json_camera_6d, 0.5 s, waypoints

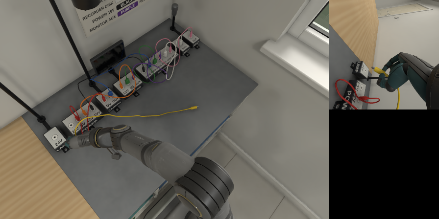R -313 101 732, -52 -9 85, -84 20 -50, 2, tips 15 28 91, 16 47 92, 5 38 52. Base. Camera 1655, 5 -44 -90
{"arm": {"position": [-0.313, 0.101, 0.732], "rotation": [0.127, 0.975, 0.181, -0.844, 0.202, -0.496], "gripper": 0.002, "thumb": [0.015, 0.028, 0.091], "index": [0.016, 0.047, 0.092], "middle": [0.005, 0.038, 0.052]}, "base": [0.000, 0.000, 0.000]}

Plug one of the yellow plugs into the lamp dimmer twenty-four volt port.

{"arm": {"position": [-0.383, 0.090, 0.743], "rotation": [0.260, 0.791, 0.554, -0.750, 0.526, -0.401], "gripper": 0.000, "thumb": [0.017, 0.044, 0.082], "index": [0.019, 0.031, 0.081], "middle": [0.005, 0.038, 0.052]}, "base": [0.000, 0.000, 0.000]}
